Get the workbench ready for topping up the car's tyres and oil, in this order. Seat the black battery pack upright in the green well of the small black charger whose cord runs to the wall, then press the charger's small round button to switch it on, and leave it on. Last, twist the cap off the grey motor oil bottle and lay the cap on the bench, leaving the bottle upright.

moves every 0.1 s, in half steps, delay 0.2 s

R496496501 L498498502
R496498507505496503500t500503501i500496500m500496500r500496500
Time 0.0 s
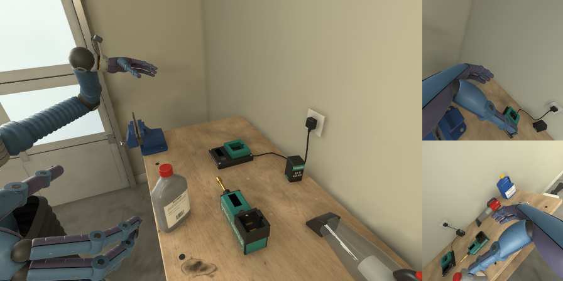C532 R464553299538538585583528451116t515473639i523611642m506611642r489611637e373610191 L436562481590536477480490403116t515527639i523389642m506389642r489389637e327614549

R498502520513490505500t500506502i500493500m500493500r500493500 L496496501
R499506535524482511500t500509502i500490500m500490500r500490500
R499510547536474516500t500508501i500490500m500490500r500490500
R498514557543470519500t500506500i500495500m500495500r500495500
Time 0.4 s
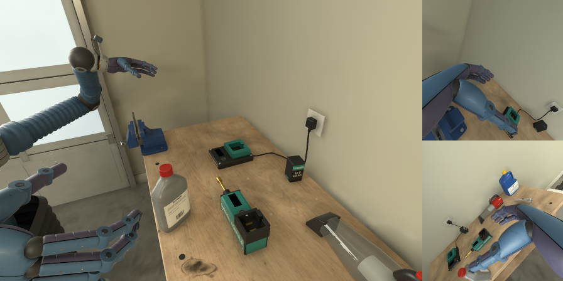C532 R464553302532533589584533457113t515478640i523605642m506605642r490606637e374611191 L436562481590536477480490403116t515527639i523389642m506389642r489389637e327614549

R499518563545468519500t500503500i500499500m500499500r500496500
R499516563547466520500t500510502i500495500m500497500
R502514562549466522500t500502500i500498500m500497500
R507510557550470523500m500498500
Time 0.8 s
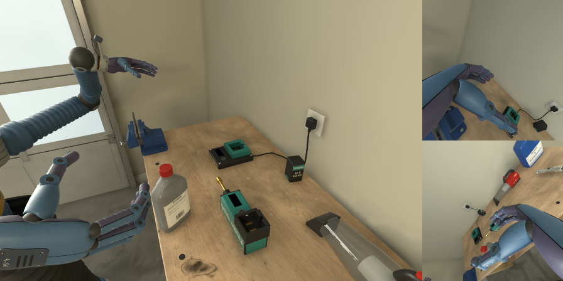C532 R463556314508507599584554489098t515486641i523598642m506599642r490598637e378619193 L436562481590537477480490403116t515527639i523389642m506389642r489389637e327614549

R514506550550474523500e553586540
R522500541552478525500 L498498502
R529496537554482527500t500499500
R535490530554484527500
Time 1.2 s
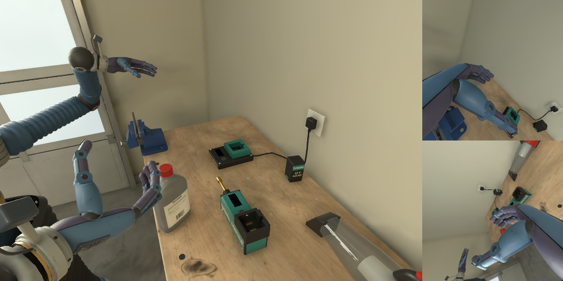C532 R465556326489466593570564532093t515488641i523596642m506596642r490597637e389638201 L436562481590537477480490403116t515527639i523389642m506389642r489389637e327614549

R538488524553486529500
R543486521553490531500
R547488520553492531500
R555492520552494533500
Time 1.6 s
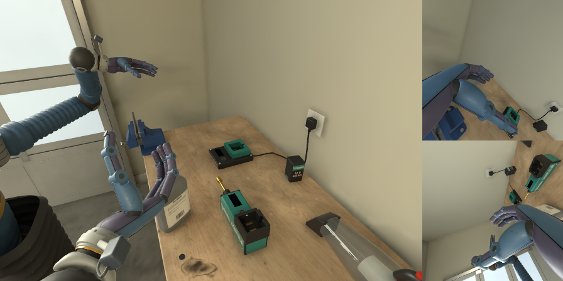C532 R473553330490434575554560560094t515487641i523596642m506596642r490597637e398653212 L436562481590537477480490403116t515527639i523389642m506389642r489389637e327614549

R565498522550498537500
R576504520547502540500
R587512516544504542500
R592518519540506545500
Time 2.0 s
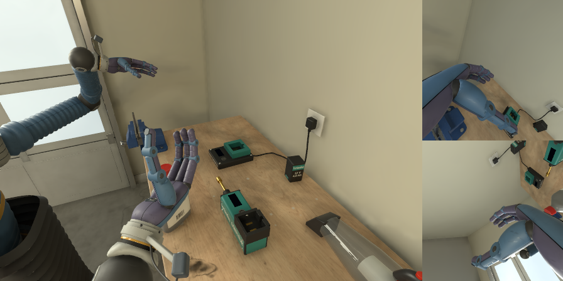C532 R490551333512410541536543583094t515487641i523596642m506596642r490597637e407667227 L436562481590537477480490403116t515527639i523389642m506389642r489389637e327614549

R591520523535506546500
R587522524531508545500e524392472
R583528525528508544500e529398488
R582532529521510545500e535420507
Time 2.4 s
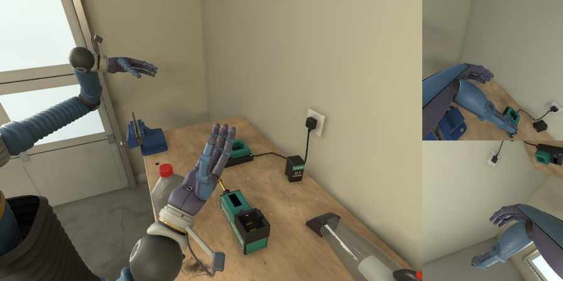C532 R509555335539409518529530591094t515487641i523596642m506596642r490597637e411659226 L436562481590536477480490403116t515527639i523389642m506389642r489389637e327614549

R582538537517510546500 L498498502
R581544545513508548500
R577546551510506549500
R570546555508506551500
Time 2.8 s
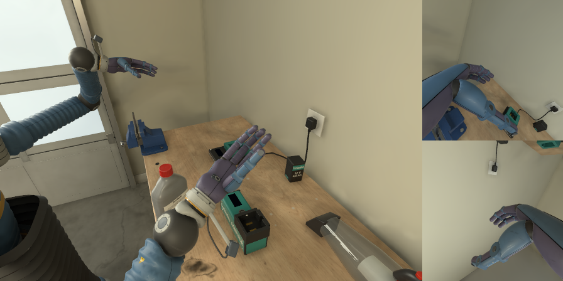C532 R528564341566425500526524594094t515487641i523596642m506596642r490597637e418642227 L436562481590536477480490403116t515527639i523389642m506389642r489389637e327614549

R565546562504504550500
R557548569500502549500
R552550576498500551500
R545550579494498550500
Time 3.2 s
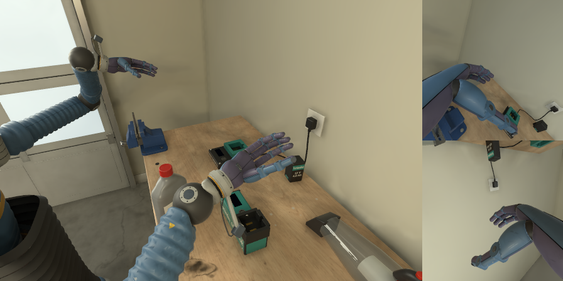C532 R545577353588452494521527594094t515487641i523596642m506596642r490597637e428629236 L436562481590536477480490403116t515527639i523389642m506389642r489389637e327614549

R536548581492496549500
R530548584492492549500
R523548588492488549500
R518548590492486547500
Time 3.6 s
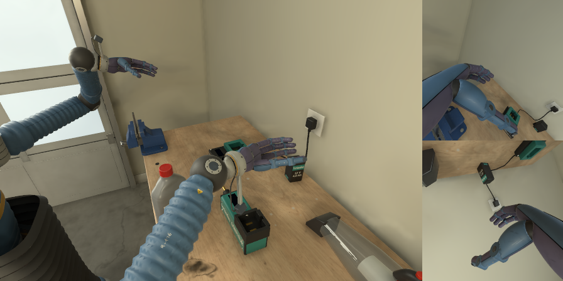C532 R555590370599485496509537593094t515487641i523596642m506596642r490597637e437615249 L436562481590536477480490403116t515527639i523389642m506389642r489389637e327614549

R514548593492484547500
R510548592494482548500
R507548593498480549500
R508544591506480550500
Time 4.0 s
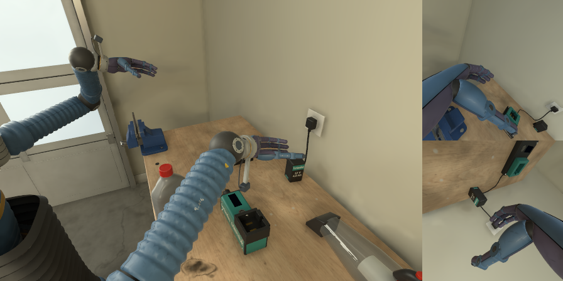C532 R559603390598519506486542590094t515487641i523596642m506596642r490597637e444605265 L436562481590536477480490403116t515527639i523389642m506389642r489389637e327614549

R510542590514480550500
R520534584522482550500
R537518569533490548500
R548508553541498541500
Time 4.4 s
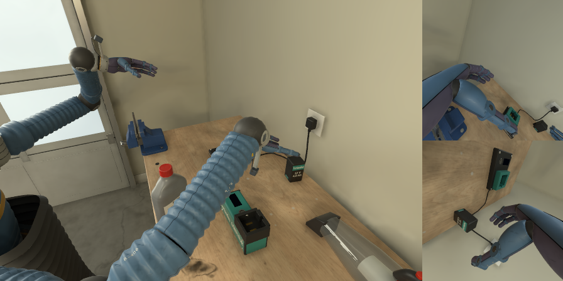C532 R561615411583551522460527588094t515487641i523596642m506596642r490597637e450606287 L436562482590536477480490403116t515527639i523389642m506389642r489389637e327614549

R550526533535502530500
R543548519523504517500
R529546508
R514532501
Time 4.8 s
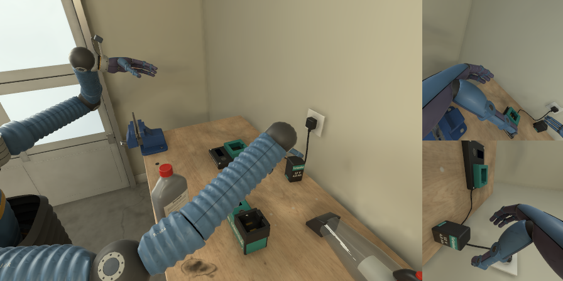C532 R570621422566565539455493589094t515487641i523596642m506596642r490597637e453613310 L436562482590536477480490403116t515527639i523389642m506389642r489389637e327614549

R503512496
R496502497500500500500
hold
hold
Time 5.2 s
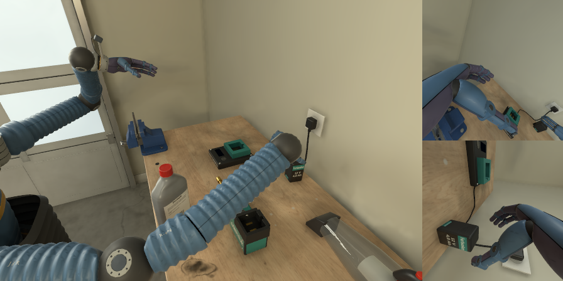C532 R573627423566564539456490589094t515487641i523596642m506596642r490597637e453618315 L436562482590536477480490403116t515527639i523389642m506389642r489389637e327614549

hold
L499496496
hold
R497492493e498494508
R495492493
hold
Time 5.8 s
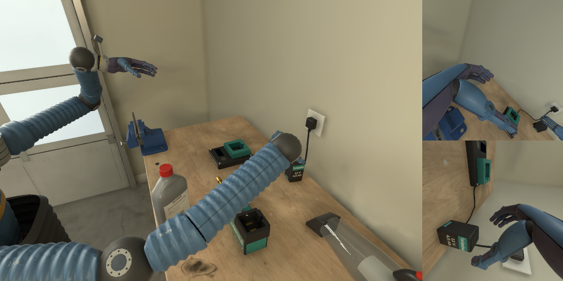C532 R573627423565565539456490589094t515487641i523596642m506596642r490597637e453618315 L436562482590536477479490403116t515527639i523389642m506389642r489389637e327614549

hold
R501498496t500500501
R507510497t500502503i500496500m500496500r500496500
R512524500t500508500i500493500m500493500r500493500
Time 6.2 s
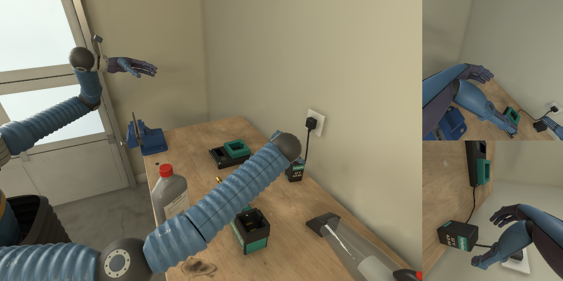C532 R573627423565564539456490589094t515487641i523596642m506596642r490597637e453617314 L436562482590536477479490403116t515527639i523389642m506389642r489389637e327614549

R516536501t500512500i500490500m500490500r500490500
R516540501t500510499i500490500m500490500r500490500
R515538499i500490500m500489500r500489500
R513534499t500504498i500489500m500489500r500489500
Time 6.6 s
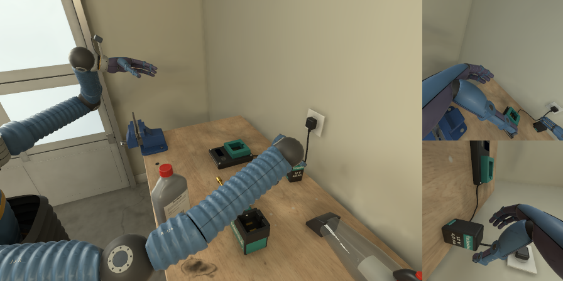C532 R576632423565565540456490589079t515495643i523589642m506589642r490589637e453619317 L436562482590536477480490403116t515527639i523389642m506389642r489389637e327614549

R508530500t500505499i500489500m500489500r500489500
R507524497t500505500i500493500m500490500r500490500
R503514496t500506501i500497499m500500499r500497500
Rt501522504i499491497m500498498r500497499
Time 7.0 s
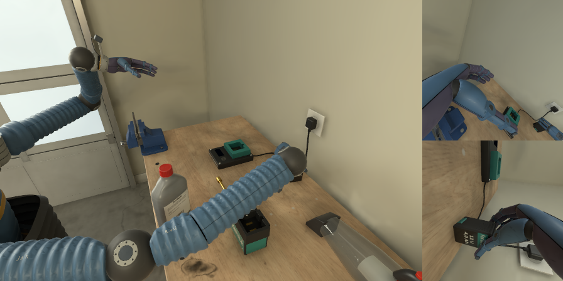C532 R579640424565564540456490589062t515499643i523576643m506575642r490575637e452622323 L436562482590536477480490403116t515527639i523389642m506389642r489389637e327614549

Rt502536504i498483495m500493497r500495499
Rt503538503i498480495m500490497r500494498
Ri499479495r501493498
R498502500500500500500m500489497r501492498
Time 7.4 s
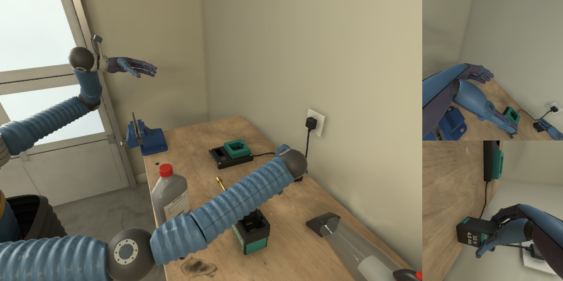C532 R579642423565564540456490589057t514504644i522576642m506575642r489574638e452622324 L436562481590536477479490403116t515527639i523389642m506389642r489389637e327614549

Rt503531500i499478494
hold
L499496496
hold
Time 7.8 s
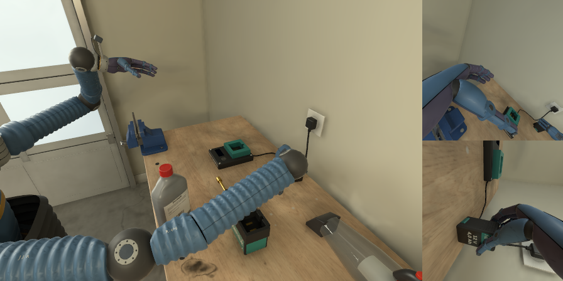C532 R580641423565564540456489589055t514506645i522576642m506575642r489574638e452622324 L436562482590536477480490403116t515527639i523389642m506389642r489389637e327614549

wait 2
R496502501e499492516
Re498486512
Re498484512
Re499482514
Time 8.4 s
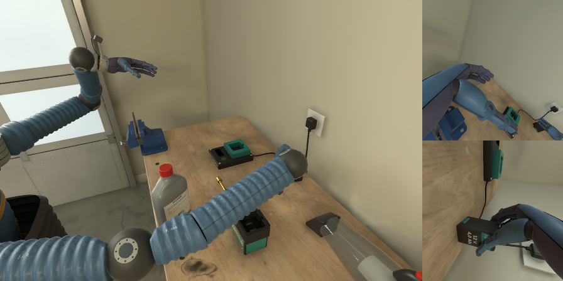C532 R580641424565564540456490589055t514505645i522576642m506575642r489574638e452621323 L436562481590536477479490403116t515527639i523389642m506389642r489389637e327614549

hold
Rt504531501r500493498
hold
hold
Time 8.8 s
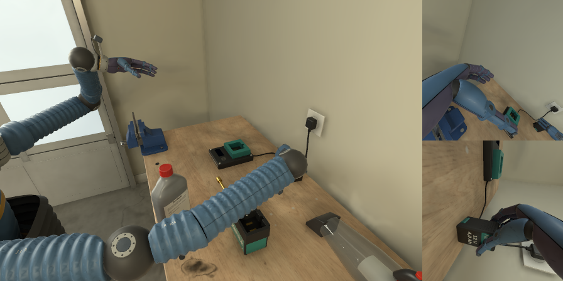C532 R580641424565564540456489589055t514505645i522576642m506575642r489574638e452618322 L436562481590536477479490403116t515527639i523389642m506389642r489389637e327614549

R496482497
R495458497e499476516
R489422502502504498500e499460504
R482400507502510498500
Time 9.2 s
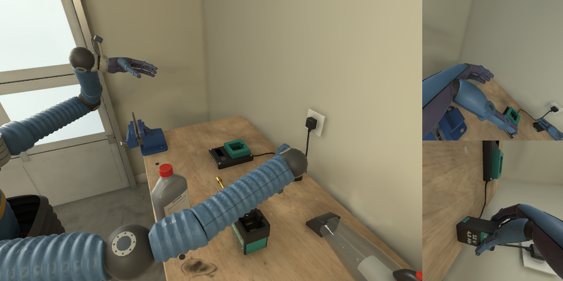C532 R580640424565565540456490589055t517506645i523576642m506575642r489574638e452617323 L436562482590536477480490403116t515527639i523389642m506389642r489389637e327614549

R470416514500516500500t499530500m500490497
R463452523500522500500
R462472527500526500500
R461474529500526500500
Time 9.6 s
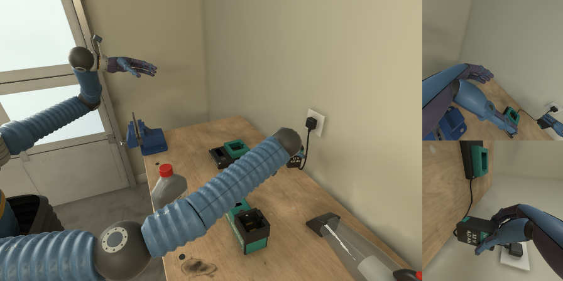C532 R575624427570564532466490594056t517505645i523577642m506575642r489574638e452607315 L435562481590536477479490403116t515527639i523389642m506389642r489389637e327614549

R460478526500524500500e494448489
R457486528502524500500t498531501e493444496
R457492528502526500500
R457494530502528500500
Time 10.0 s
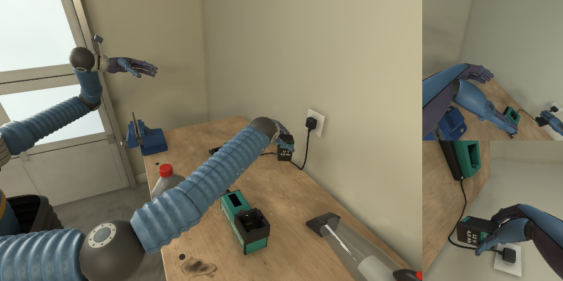C532 R569621432574564520482490598056t517505644i523577642m506575642r489574638e452599311 L436562482590536477479490403116t515527639i523389642m506389642r489389637e327614549

R459496528500526500500
R459496528500526502500
R459496528502526502500
R457496530502530500500e486462548
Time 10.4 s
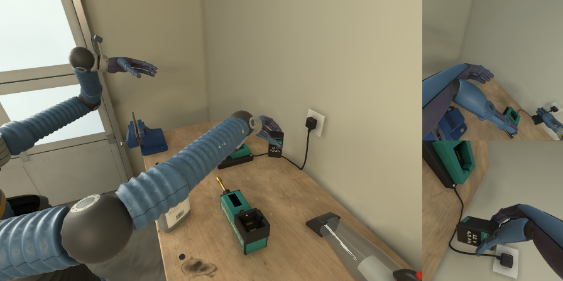C532 R561621438577564505501490600056t515505644i523577642m506575642r489574638e449583312 L436562482590536477479490403116t515527639i523389642m506389642r489389637e327614549

R446496542500538500500e485468571
R433492556500548500500e483476592
R426494562502554500500e479484610
R424494562502554500500e476492624
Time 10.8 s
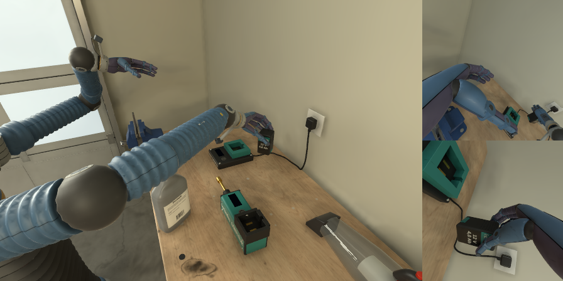C532 R551621445576564487526490596056t515505644i523577642m506575642r489574638e446573321 L436562481590536477480490403116t515527639i523389642m506389642r489389637e327614549

R426496560500554500500e468498634
R429496559500554500500e463508641
R434496554500552500500e459520639
R441500547500544502500t499530502i499478495e467542622
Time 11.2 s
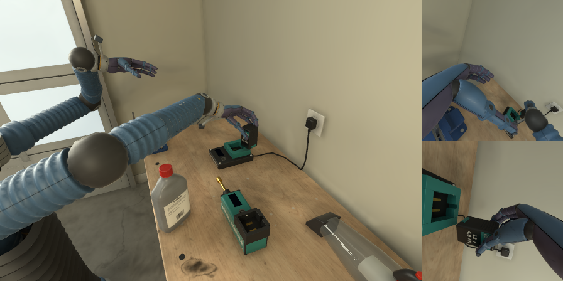C532 R536621457565564459560489579056t515505644i523577642m506575642r489574638e440569343 L436562482590536477479489403116t515527639i523389642m506389642r489389637e327614549

R459512530500530502500e483556582
R479520514500516500500e498558549
R494512501e503544523
R495502497e501524516
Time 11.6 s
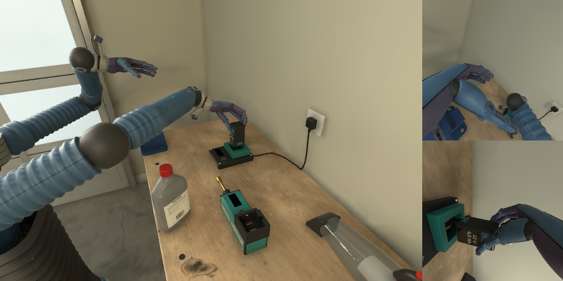C532 R525623465552565444579489560054t515507646i523577643m506575642r489574638e434574364 L436562482590536477479489403116t515527639i523389642m506389642r489389637e328614549

hold
R496492499
hold
hold
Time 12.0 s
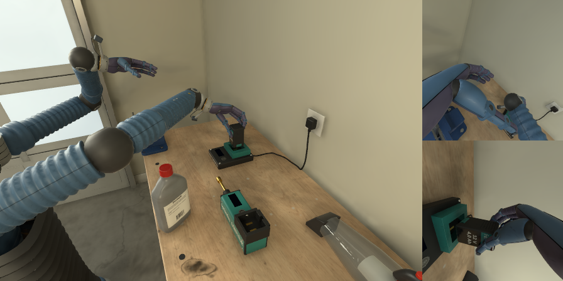C532 R525625465551564443580489559054t515507646i523576643m506575642r489574638e435577365 L436562482590536477480490403116t515527639i523389642m506389642r489389637e328614549

hold
hold
hold
hold
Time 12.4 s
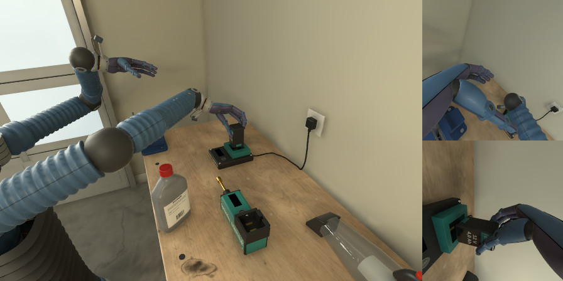C532 R525625466551564443580489559054t515507646i523576643m506575642r489574638e435578365 L436562482590536477480490403116t515527639i523389642m506389642r489389637e328614549

R499494496
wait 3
R496496497
R494500499502496502500e507524507
R494504499e508530500
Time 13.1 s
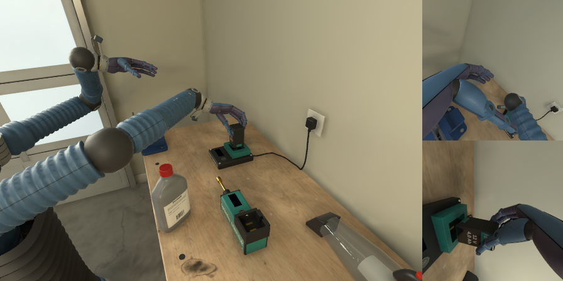C532 R525625465551564443580489559054t515507646i523576643m506575642r489574638e435578365 L436562482590536477479490403116t515527639i523389642m506389642r489389637e328614549

R497506495e507530506
R497506495e503526507
R496508497e502528509
R498504498e500520512
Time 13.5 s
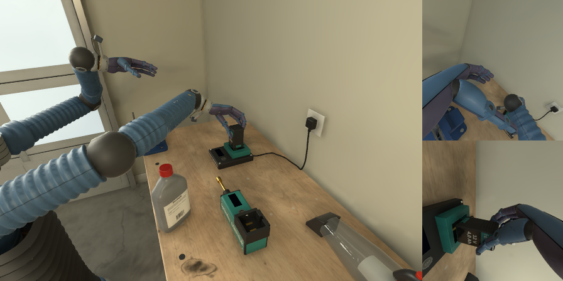C532 R524626465551565444579489560054t515507646i523576643m506575642r489574638e437580363 L436562481590536477480490403116t515527639i523389642m506389642r489389637e327613549

R498508498
R498512498
R498492498t504526500m499489497r501492499
hold
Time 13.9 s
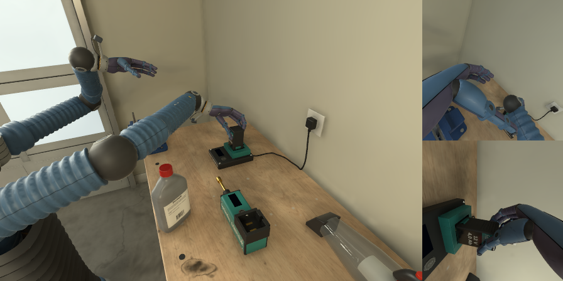C532 R524628465551565444579489560054t511508645i523576643m506576643r489576638e437582363 L436562481590536477479490403116t515527639i523389642m506389642r489389637e328614549

hold
Rt504527502r500492498
R497494495
hold
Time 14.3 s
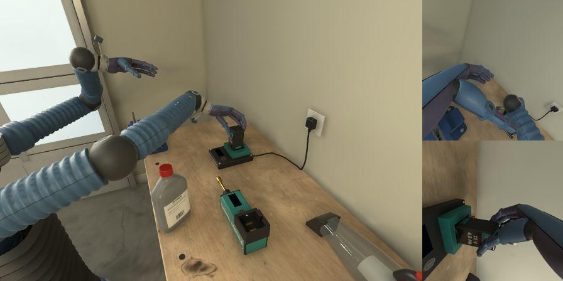C532 R525628466551565444579490560056t513505644i523577643m506576643r490576639e437582363 L436562482590536477480489403116t515527639i523389642m506389642r489389637e328614549

hold
R498500498
hold
R496496497
R499494496
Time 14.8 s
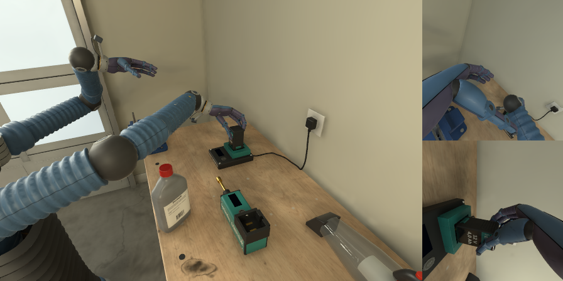C532 R524628465551565444579490560055t514507645i523577643m505576643r490575638e437582363 L436562481590536477479490403116t515527639i523389642m506389642r489389637e328614549

R499496496
R497494495
R495492495
hold
R496492499
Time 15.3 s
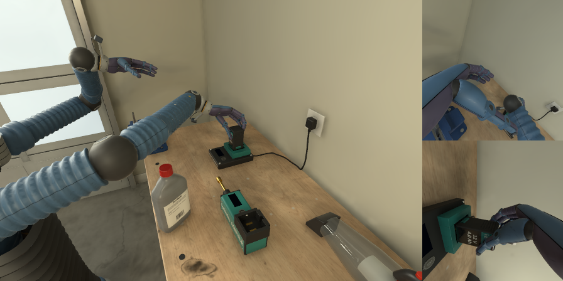C532 R524628465551565444579490560055t515507645i523577643m505576643r490575638e438582363 L436562482590536477479490403116t515527639i523389642m506389642r489389637e328614549

R498492502
R498496502
R498498500
R498500498
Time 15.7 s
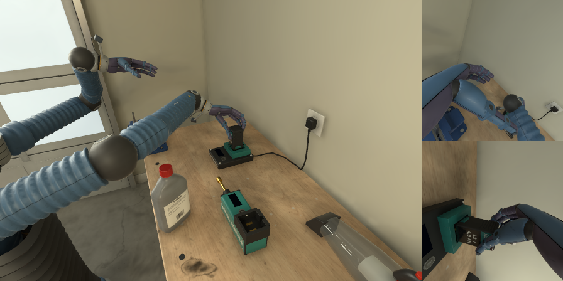C532 R524627466551565444579490560055t516506645i523577643m505575643r490575638e437582363 L436562482590536477479490403116t515527639i523389642m506389642r489389637e328614549

R499502496t500527501i498478494m500490498
hold
R499498496
R501496496
R503496495
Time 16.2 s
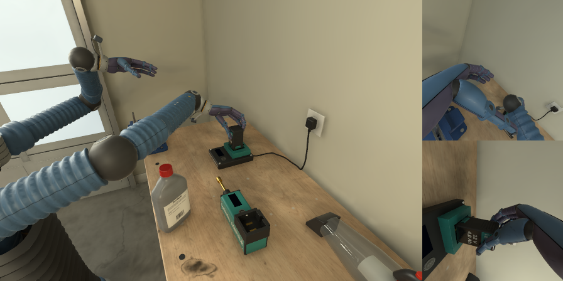C532 R524628466551565444579489560055t515507645i523577643m505575643r489575638e437583363 L436562482590536477479490403116t515527639i523389642m506389642r489389637e328614549

R503496495
R501492494
R501494494
R499492496
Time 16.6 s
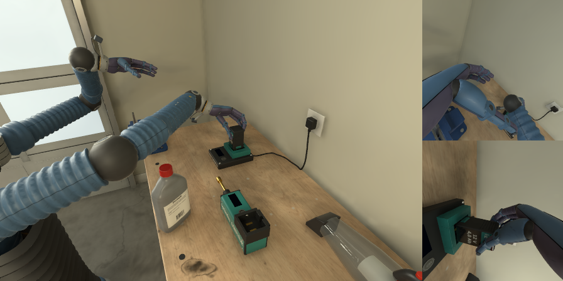C532 R525628466551565444579489560055t515507645i523577643m506575643r489575638e438583363 L436562482590536477479490403116t515527639i523389642m506389642r489389637e328614549

R495490495
R496492497
R498498498
R498502500
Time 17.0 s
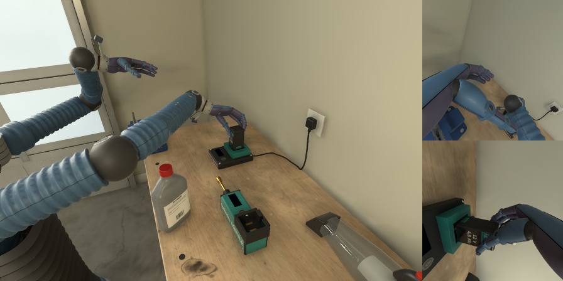C532 R525627465551565444579490560055t515507645i523577643m506575643r489575638e438583363 L436562482590536477479490403116t515527639i523389642m506389642r489389637e328614549

R498502498
R498500498
R498500498
R498502498
